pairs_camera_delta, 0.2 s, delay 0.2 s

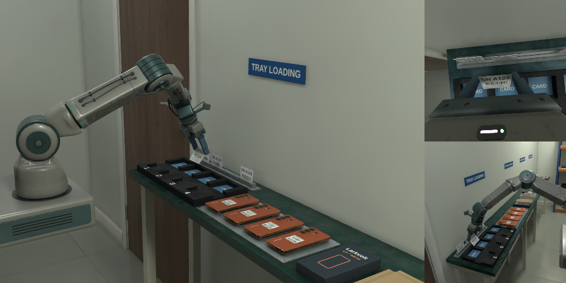R -45 28 1980, 33 84 42, 52 21 -83, 75. Base. Camera 618, 0 -97 -25

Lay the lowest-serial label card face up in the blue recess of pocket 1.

position x=-47 y=-8 z=+34 rotation rx=-9.2 ry=-3.8 rz=+14.3 grip=-2 | base forward=+0 left=+0 turn_left=+0.0
